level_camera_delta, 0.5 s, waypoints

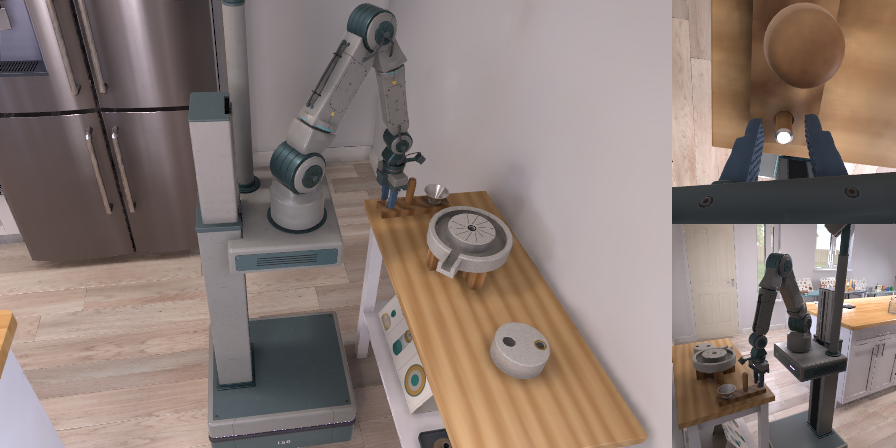R 223 1030 1331, 0 100 0, 41 0 -91, 34. Base. Camera 1077, 4 65 76, 100 -6 0

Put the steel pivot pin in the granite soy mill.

R500500500500500500466 B500500500
